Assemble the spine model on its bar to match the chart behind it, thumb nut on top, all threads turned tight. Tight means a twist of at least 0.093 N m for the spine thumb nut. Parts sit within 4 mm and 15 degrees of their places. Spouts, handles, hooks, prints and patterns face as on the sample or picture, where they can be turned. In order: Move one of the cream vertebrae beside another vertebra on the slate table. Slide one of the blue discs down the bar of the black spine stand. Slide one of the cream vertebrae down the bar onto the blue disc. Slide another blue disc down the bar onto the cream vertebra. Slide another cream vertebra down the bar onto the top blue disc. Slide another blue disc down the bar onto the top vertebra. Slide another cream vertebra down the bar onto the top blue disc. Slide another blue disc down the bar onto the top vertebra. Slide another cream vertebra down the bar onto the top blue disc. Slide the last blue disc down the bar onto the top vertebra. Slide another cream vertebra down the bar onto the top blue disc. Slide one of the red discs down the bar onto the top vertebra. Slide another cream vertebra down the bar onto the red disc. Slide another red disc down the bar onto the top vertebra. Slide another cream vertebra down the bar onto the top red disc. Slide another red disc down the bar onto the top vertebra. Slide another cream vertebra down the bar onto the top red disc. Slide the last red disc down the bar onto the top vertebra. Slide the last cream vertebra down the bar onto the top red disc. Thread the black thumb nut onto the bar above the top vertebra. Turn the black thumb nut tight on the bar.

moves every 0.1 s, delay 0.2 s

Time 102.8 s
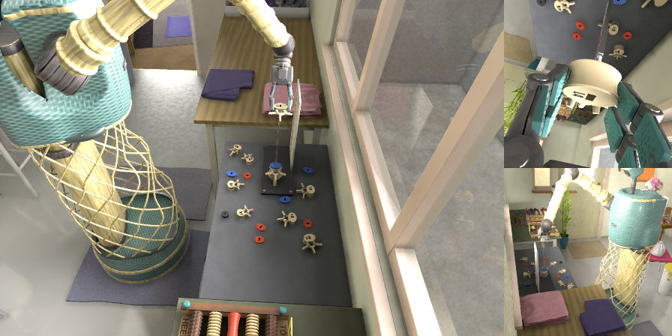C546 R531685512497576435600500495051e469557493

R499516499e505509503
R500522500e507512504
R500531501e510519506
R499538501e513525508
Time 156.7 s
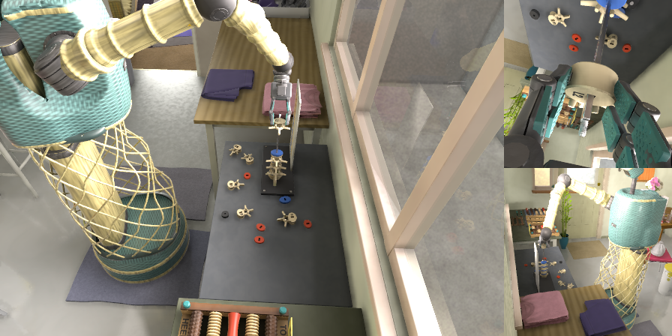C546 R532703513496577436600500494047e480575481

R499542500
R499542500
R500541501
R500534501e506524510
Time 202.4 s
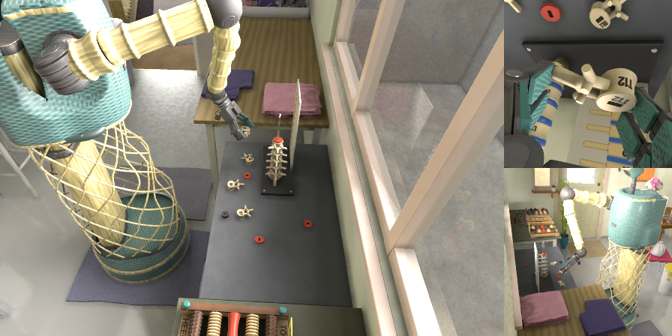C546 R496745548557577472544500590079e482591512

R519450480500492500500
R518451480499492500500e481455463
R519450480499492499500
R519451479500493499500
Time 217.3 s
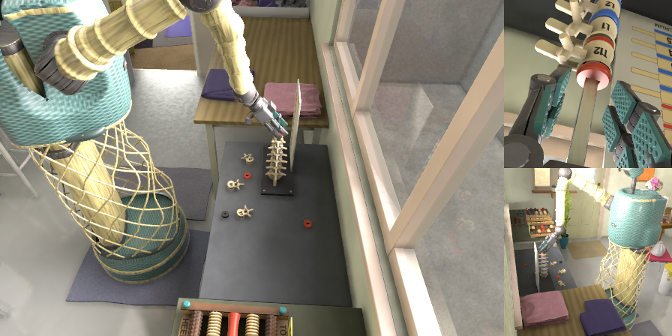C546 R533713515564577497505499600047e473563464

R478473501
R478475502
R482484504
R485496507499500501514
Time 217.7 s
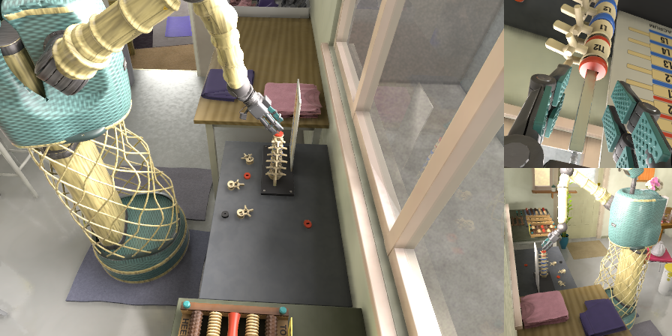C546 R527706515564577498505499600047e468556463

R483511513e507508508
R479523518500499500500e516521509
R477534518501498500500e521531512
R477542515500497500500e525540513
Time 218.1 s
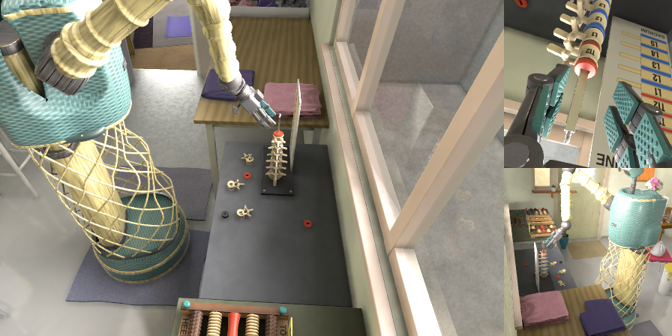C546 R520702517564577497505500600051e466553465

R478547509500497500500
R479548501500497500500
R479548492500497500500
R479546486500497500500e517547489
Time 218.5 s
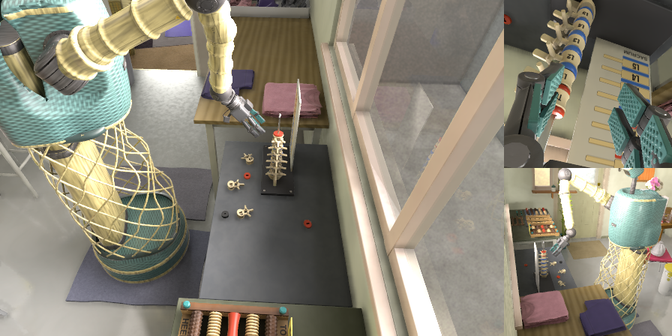C546 R510718524563577499502500600061e476569470

R478544481501497500500e514547484
R476542479501497500500e512544484
R474540479500497500500e510544486
R472540479500497500500
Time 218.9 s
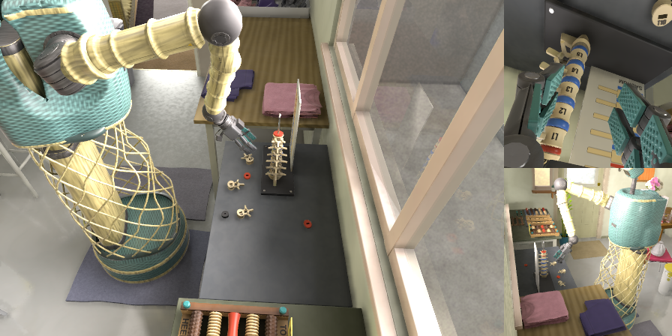C546 R500741518563577502497500600061e484589468

R469538480500497500500
R467537482500497500500
R467535484500497500500
R468532487500497500500
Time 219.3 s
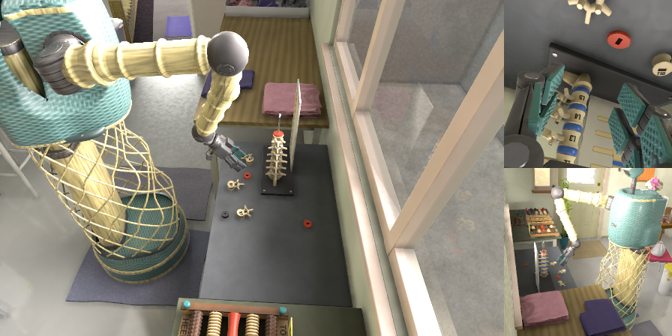C546 R488758509563577505493499600061e488608462

R473525490e501534496
R480517493e500525496
R489508497
hold
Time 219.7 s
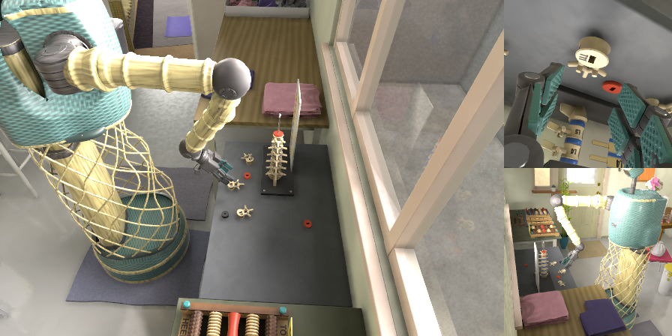C546 R475772503563577507489499599061e489625460

hold
hold
R507508501
R514516501
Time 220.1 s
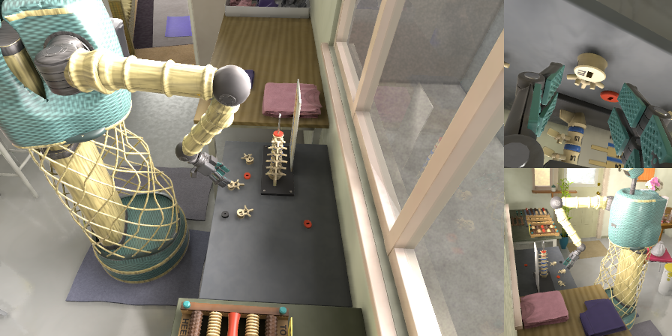C546 R472774503563577507489499599061e489629460

R516519502
R515518502
R512515502
R508510501
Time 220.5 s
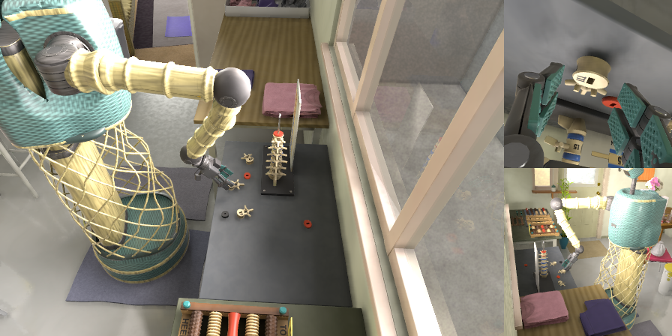C546 R477779503563577507489499599061e489632461

R504505500
R502502500
hold
R500499501500500500475
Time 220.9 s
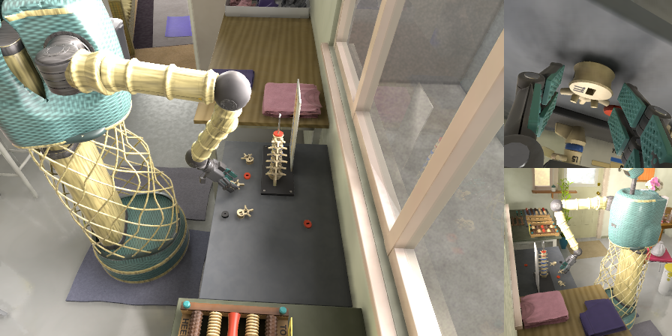C546 R481784503563577507489499599061e489635462

hold
R500500500
hold
hold
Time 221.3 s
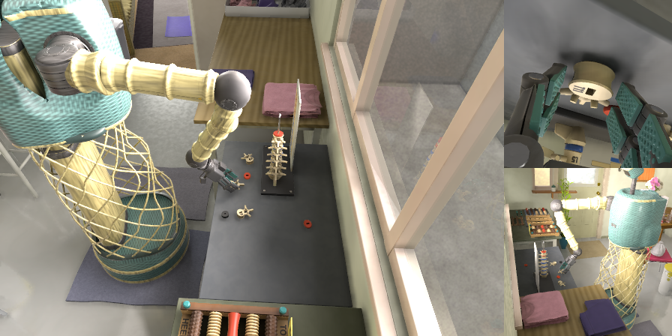C546 R481784504563577507489499599048e489634463

hold
R500501500500500500495
hold
hold
hold
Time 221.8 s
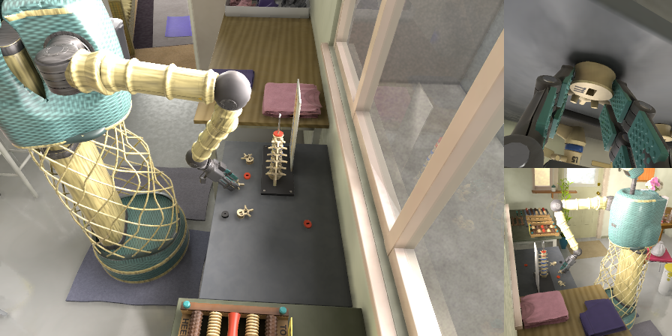C546 R481784504563577507489499599040e489634463

hold
R505488499
R510475496e499474490
R520465492500502500500e497462485
R527461487500506500500e495457483
R530461484500511500500
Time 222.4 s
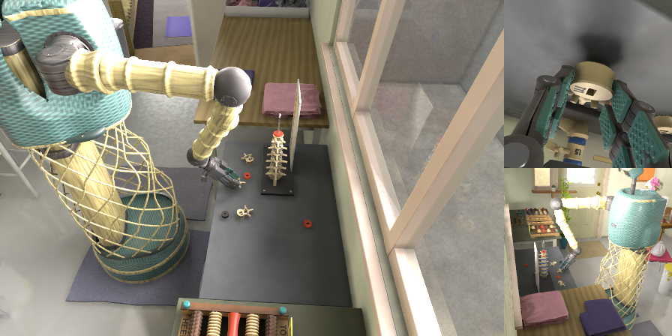C546 R483781503563577507489499599040e489629461

R529463482500515500500
R527463482500518499500
R525463481499519500500
R523463480499520500500
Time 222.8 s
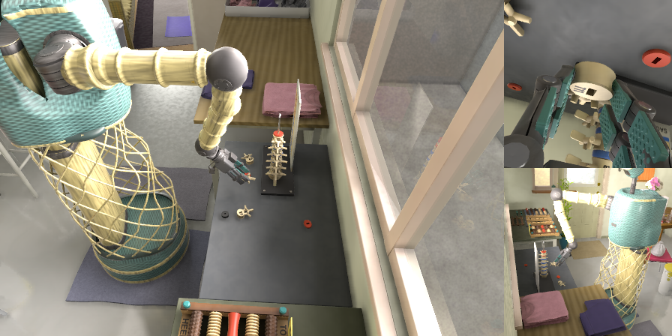C546 R495763496563577498504499600040e487610454

R521462481499520499500e489464490
R519460481500520499500e487465490
R518459481500519500500e486463493
R516458482499519500500e486463496
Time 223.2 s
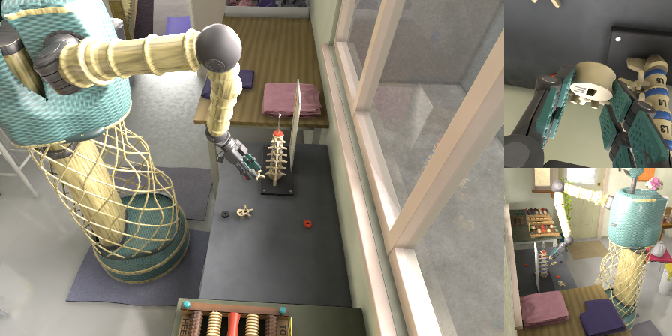C546 R505749489561577482529499596040e482594450

R514458484499520500500
R512456486499520500500
R510455489499520500500
R509454492499520500500e484469499
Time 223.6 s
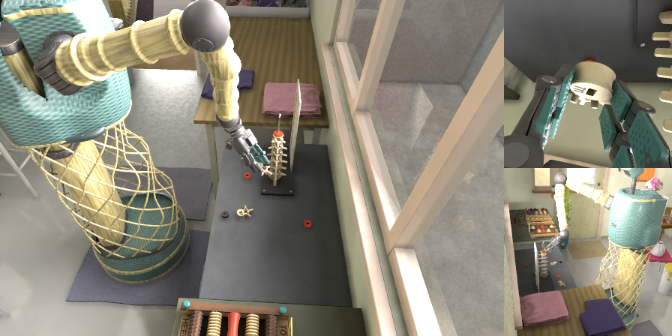C546 R513729480553577464558499582040e476578446

R509454496499520500500
R509454501500519500500
R508454506500519500500
R508456513499520500500
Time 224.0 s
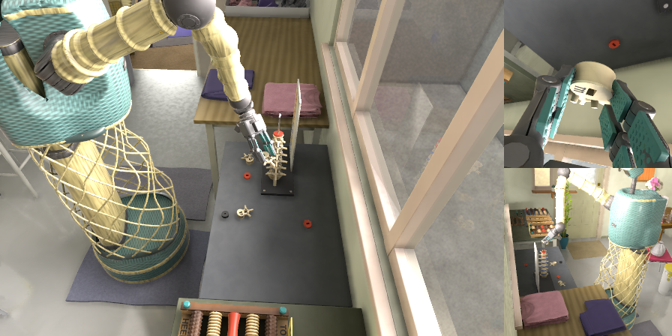C546 R516712476542577452576499564040e469564445

R509458519499520500500
R510463527499519501500
R511467532499519500500
R512474537499520500500
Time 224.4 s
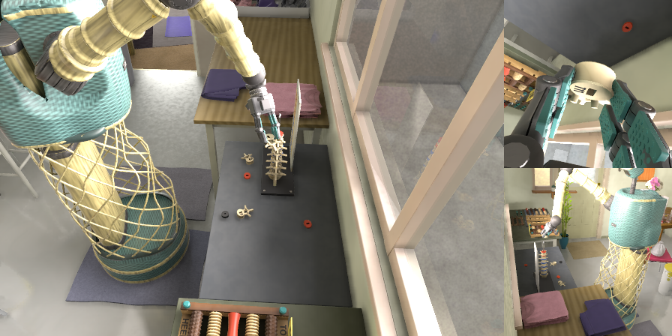C546 R520693480526577442592499540040e464555450

R513481540500519500500
R514489543500516500500
R515496544500513500500
R513501537500508500500
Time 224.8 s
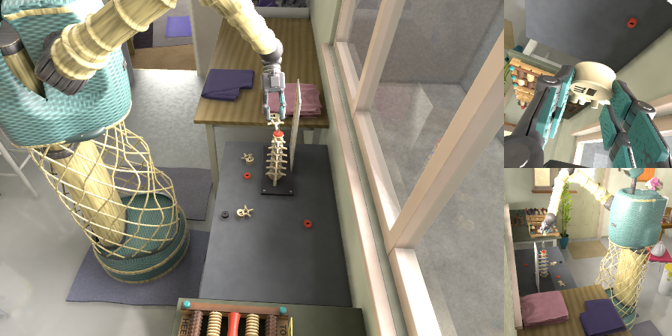C546 R525679496505577436600500508040e467555462

R510504526500504500500
R505503513
hold
hold
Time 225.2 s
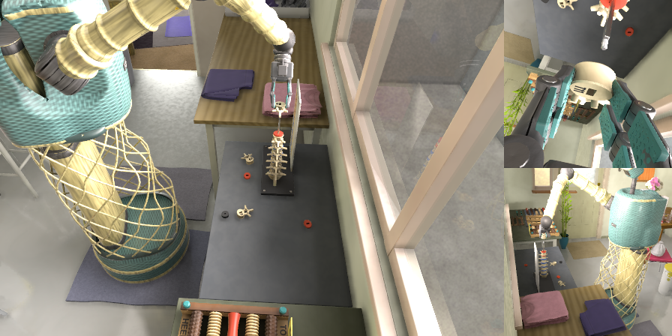C546 R531679512496577436600501494040e473561476

hold
R500509500500499500500
R500517500
R500518500500499500500
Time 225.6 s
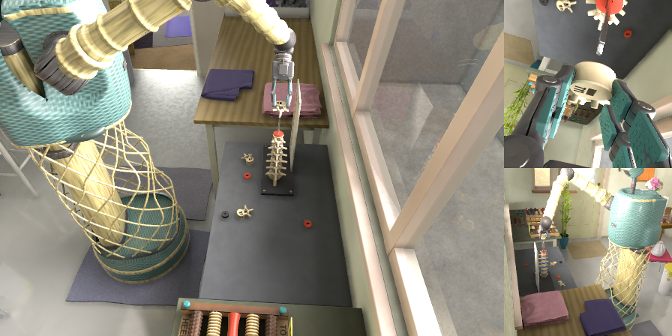C546 R531679513496577436600500494040e473562477

R500514500
R499512500
R499513500
R500516501
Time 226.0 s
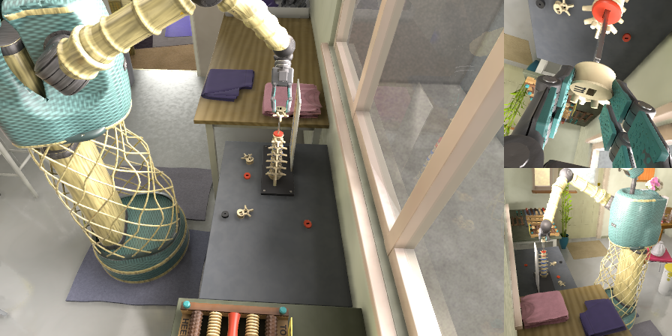C546 R532685513497577436600501496040e475565478

R500521501
R500530500
R500536500
R500534500
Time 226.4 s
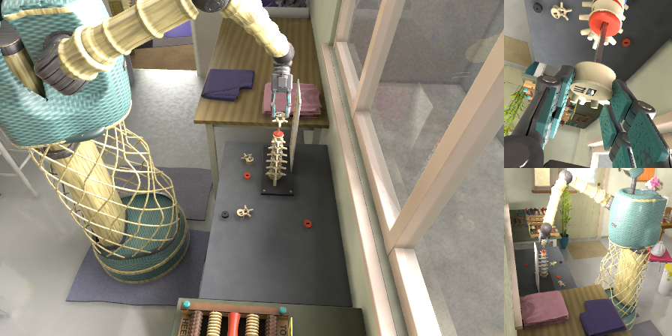C546 R532693513497577436600500496040e477570479

R500528500
R499519500
R499511500
hold
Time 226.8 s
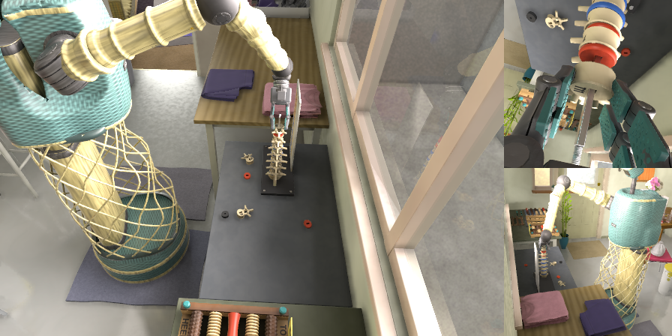C546 R532708513497577436600501496040e481579482

R500501501
hold
hold
R500501500500500500515
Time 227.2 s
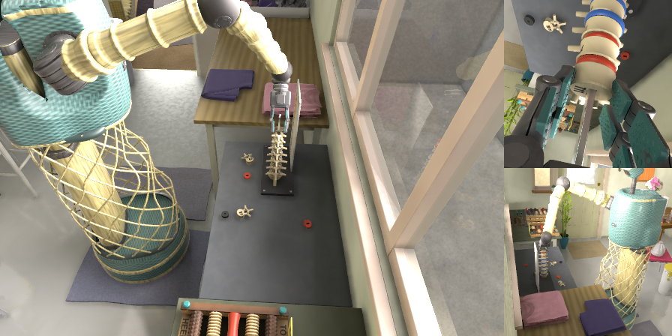C546 R532710513497577436600500496040e482581482

hold
hold
R500500500
R500493506
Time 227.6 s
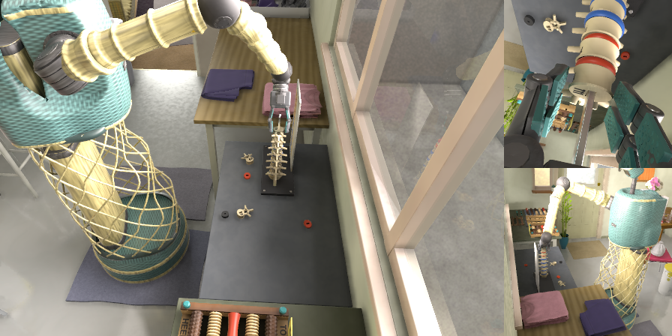C546 R532711513497577436600500496056e482581482

R500482515
R500474521
R500473523
R499480523
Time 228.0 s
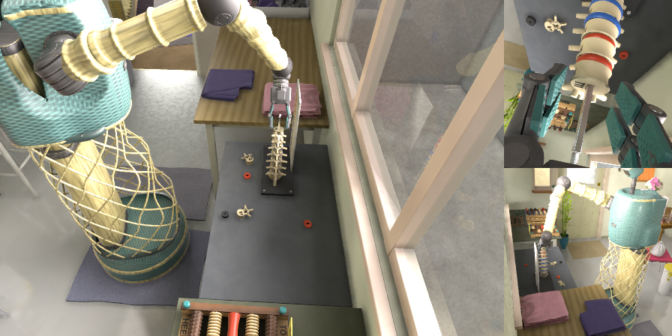C546 R532706517497577436600500496055e482579484

R497490522
R493505525500500500497
R488519531
R483532532500500500497
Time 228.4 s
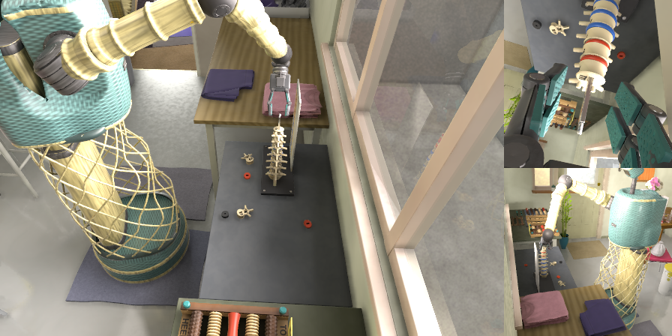C546 R531699526497577436600500496055e480576488

R480541527
R480547517e506527524
R480550507
R480550499
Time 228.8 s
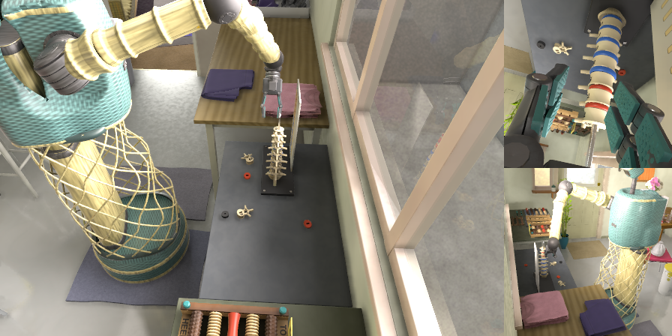C546 R525711538497577436600500496052e482585499

R480550493500499500500
R480549488
R479549486
R479549487
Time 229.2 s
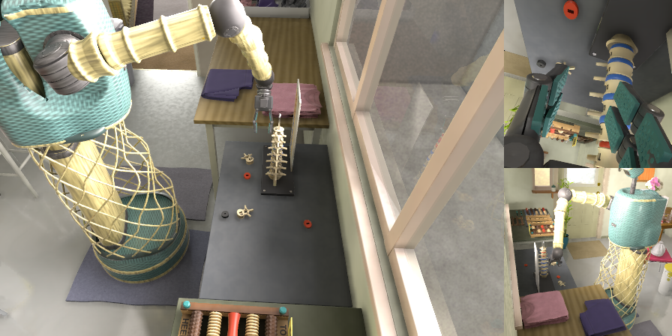C546 R515736537497576436600500496052e485597505

R479549489
R478548489
R479546490e501529508
R481540490e501527505
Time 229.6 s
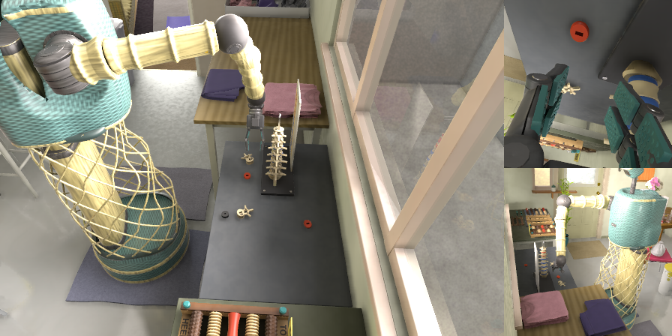C546 R507755532497576436600501496052e487611506

R486530490e501521500
R492518492e502512500
hold
hold
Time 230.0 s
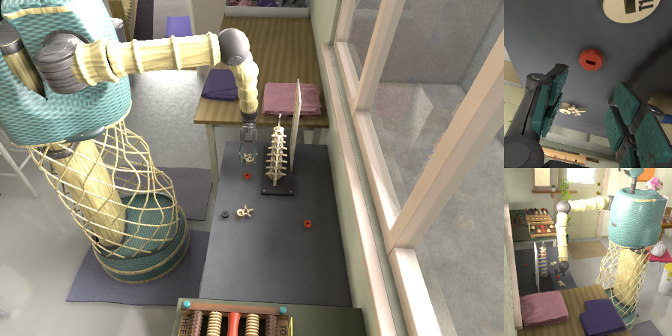C546 R500772528497577436600500496052e488623508

R500500501
hold
R500504497
R500511491
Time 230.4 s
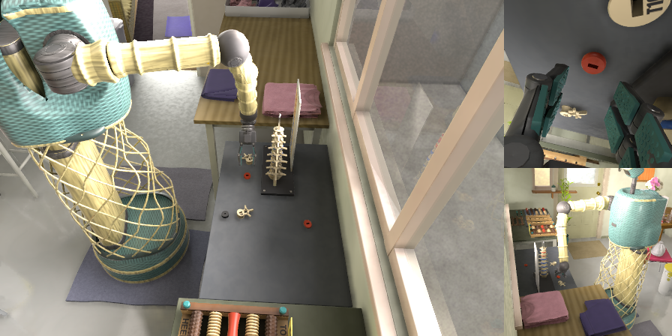C546 R499774527497577436600500496052e488624508

R499517486
R499519484
R499517485
R500513489
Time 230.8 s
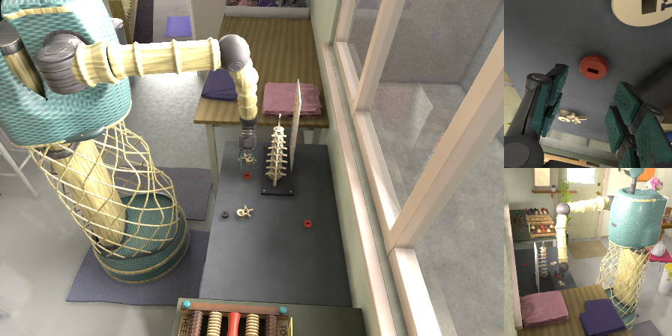C546 R499778524497577436600500496052e488627507

R499509493500499499475
R499504497
R499501500500500500500
hold
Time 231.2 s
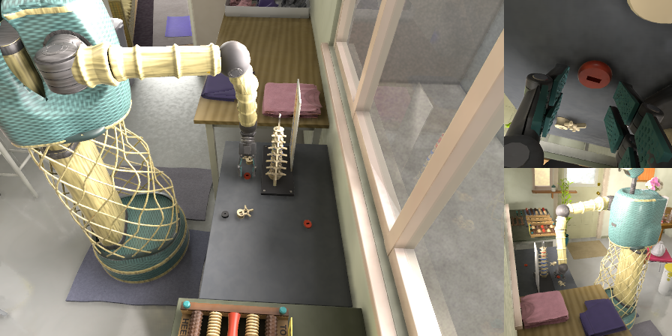C546 R498785518498577436600500497046e488632505

R500500500
hold
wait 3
R500486500
R500472500500498500500
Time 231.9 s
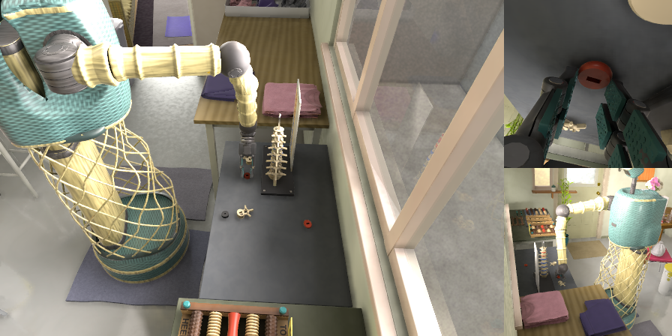C546 R498785518498577436600500497032e488632505

R500459501500493500500
R500453502500488500500
R503451503500484500500
R503453503499482501500
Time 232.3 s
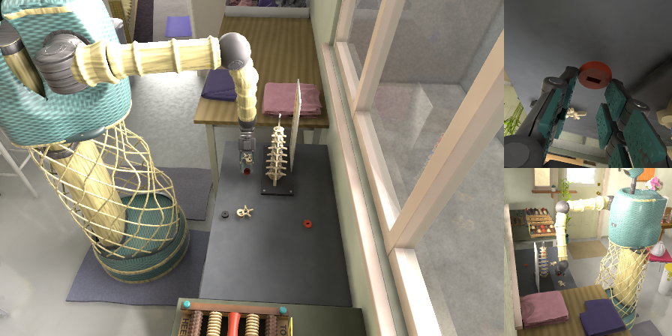C546 R498774518501577436600500501032e489622504

R504455504499481501500
R505455506499481500500
R506455507500481500500e486453505
R507454507500481500500
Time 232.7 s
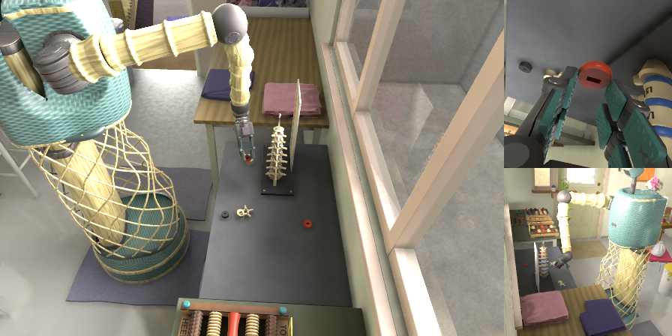C546 R500754520517577439596500528032e486600505

R508455507499481500500
R509455507499481500500
R511456508500481500500
R512456508500481500500
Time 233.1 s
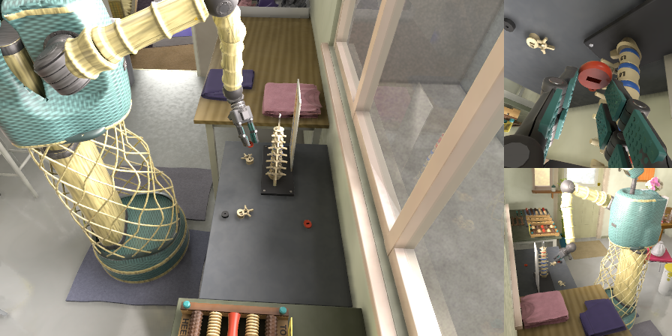C546 R502734523535577446584500554032e479580506

R513456508500481500500
R514457508500481500500
R516457506500481500500
R518457504500481500500
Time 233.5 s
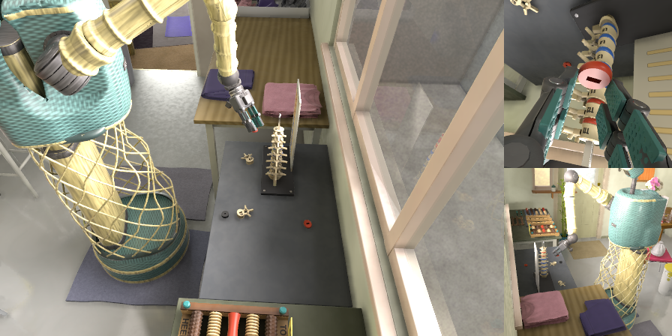C546 R507717526547577457568500574032e471562501

R520459501500481500500
R521460497500481500500
R523463491500481500500
R525467486500481500500
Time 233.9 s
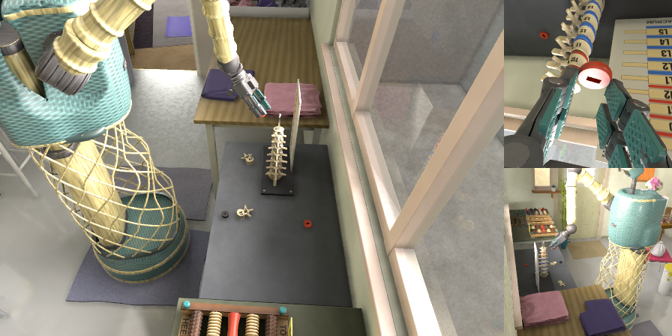C546 R514699528557577472544500590032e462546491

R527473480501483500500
R526480475501486499500
R522488475500491499500e494498466
R517494480500496500500e498501478
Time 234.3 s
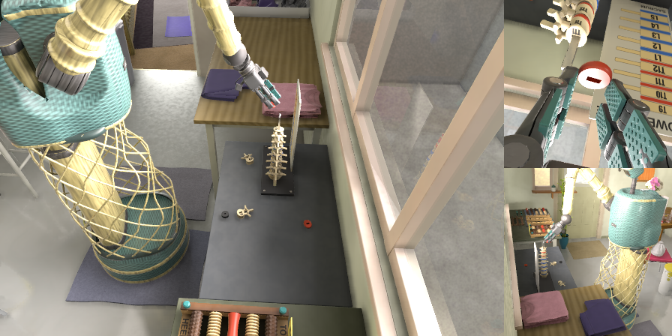C546 R526682523563577491514500599032e454537474

R510498489
hold
hold
hold
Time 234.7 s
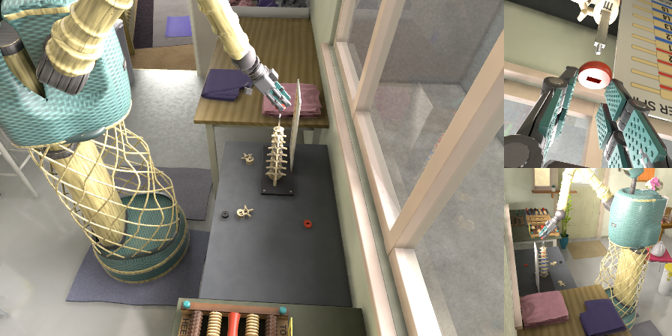C546 R533679514563577498505499600032e452536463

R499510500
R499519501
R501520501
R501516501
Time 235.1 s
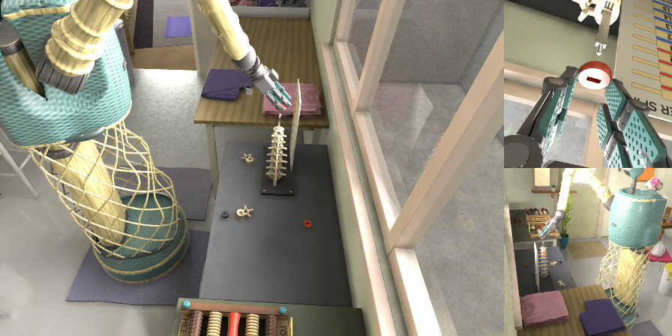C546 R533681514563577497505499600032e453537464

R499513500
R499514500
R500520500
R500526501e517523493
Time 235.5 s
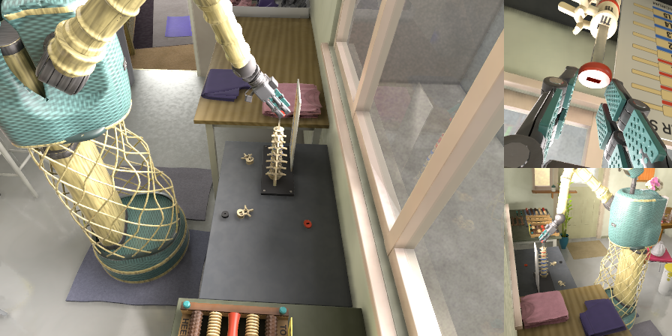C546 R533687514563577497505499600032e458543463

R500529501e519527493
R499529500e518526496
R499522500e513520498
R500514501e508512499
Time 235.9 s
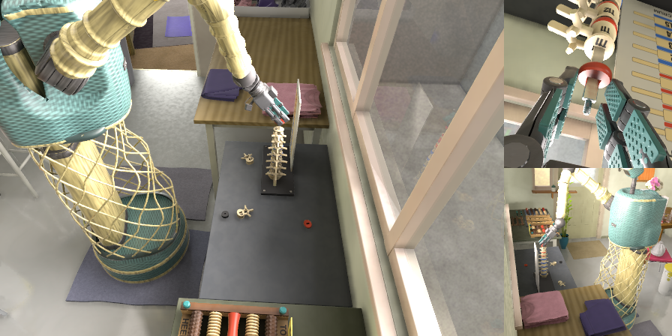C546 R533698514563577497505499600032e465552461

Re503505499
R499501500
hold
R500502500500500500500
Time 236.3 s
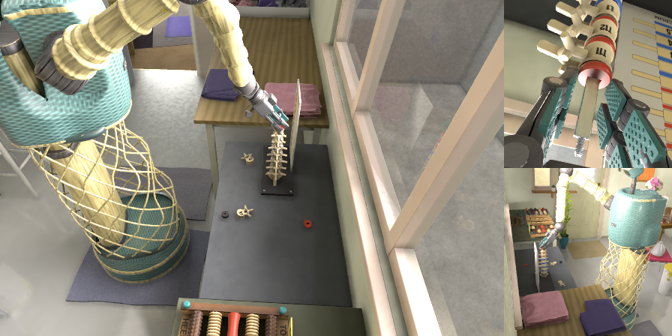C546 R533705514564577497505499600032e469558461

hold
hold
hold
R500501500500500500515
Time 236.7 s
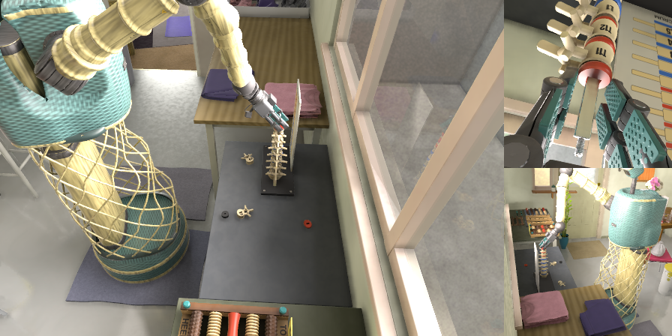C546 R533705514564577497505499600032e469558460

hold
hold
hold
R498497501
R490488501
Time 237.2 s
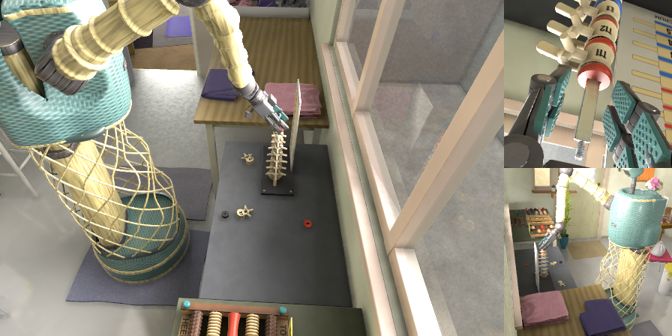C546 R533705514564577497505499600047e469558460

R482478501
R477473501
R476473503
R479475510500501501500
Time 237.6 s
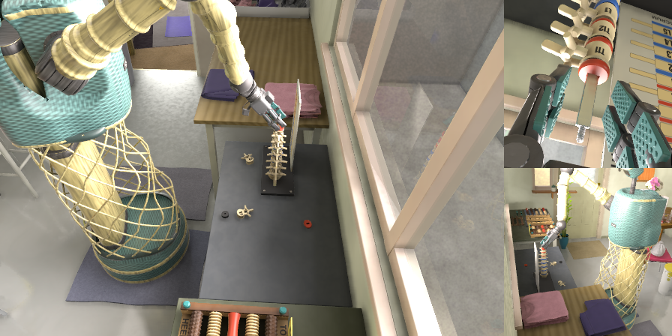C546 R529701514564577498505499600047e466554459

R483479517500503501540
R484484522499508500540
R484487525499513500540
R485491525500516500539e497492540
